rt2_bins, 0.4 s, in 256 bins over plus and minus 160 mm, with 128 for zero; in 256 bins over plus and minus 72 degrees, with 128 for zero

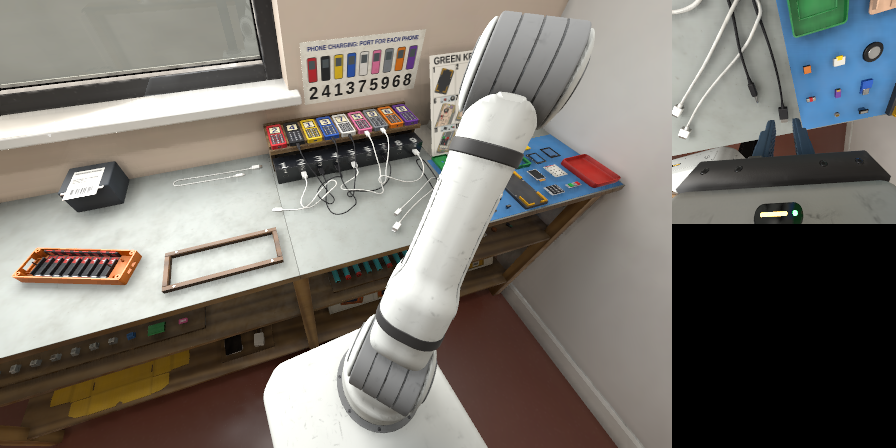R 342 -409 53, -25 6 -97, -25 -97 0, 24. Base. Camera -6 120 572, 59 -25 -77, -39 -92 0

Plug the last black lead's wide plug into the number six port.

0 127 129 113 128 128 129 200 128 128 128
